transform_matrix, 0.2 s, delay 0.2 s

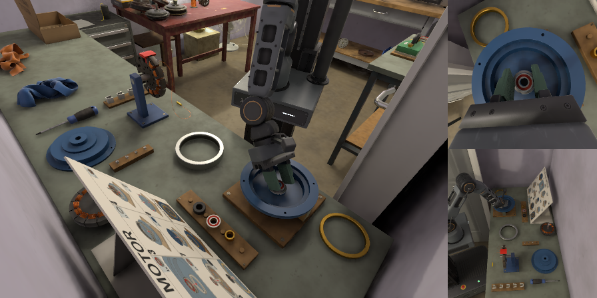R 519 188 76, 40 59 -71, 83 -56 0, 33. Base. Camera 943 213 547, -67 -29 -68, -44 89 5
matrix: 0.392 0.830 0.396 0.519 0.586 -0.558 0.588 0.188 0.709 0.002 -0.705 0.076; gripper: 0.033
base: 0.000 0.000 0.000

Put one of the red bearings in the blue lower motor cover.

matrix: 0.396 0.830 0.392 0.519 0.587 -0.557 0.587 0.188 0.706 -0.002 -0.708 0.069; gripper: 0.000
